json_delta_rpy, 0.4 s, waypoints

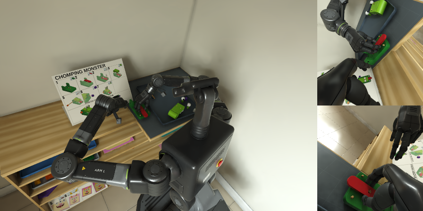R 497 -95 838, 0 0 -100, 19 98 0, 27, tips 15 25 124, 24 67 126, 6 67 126, -10 43 56, -22 42 51. L 539 72 902, 47 0 -88, 0 100 0, 96, tips 15 12 123, 24 -106 124, 6 -106 125, -10 -40 66, -21 -39 60. Base. Camera -86 457 1663, 46 -56 -69, -69 -71 12

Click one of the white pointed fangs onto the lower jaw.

{"right": {"position": {"x": -0.1, "y": 0.1, "z": 0.2}, "grip": 0.42, "thumb": {"thumb_x": 0.0, "thumb_y": -6.0, "thumb_z": 0.0}, "index": {"index_x": 0.0, "index_y": 7.4, "index_z": 0.0}, "middle": {"middle_x": 0.0, "middle_y": 7.5, "middle_z": 0.0}, "ring": {"ring_x": 0.0, "ring_y": -1.8, "ring_z": 5.4}, "little": {"little_x": 0.5, "little_y": -1.6, "little_z": 4.8}}, "left": {"position": {"x": 0.0, "y": 0.1, "z": 0.0}, "thumb": {"thumb_x": 0.1, "thumb_y": 0.1, "thumb_z": -0.3}, "index": {"index_x": 0.2, "index_y": 0.5, "index_z": 0.5}, "ring": {"ring_x": -0.1, "ring_y": -0.4, "ring_z": -0.3}, "little": {"little_x": 0.2, "little_y": 0.1, "little_z": 0.1}}, "base": {"forward": 0.0, "left": 0.1, "turn_left": 0.0}}
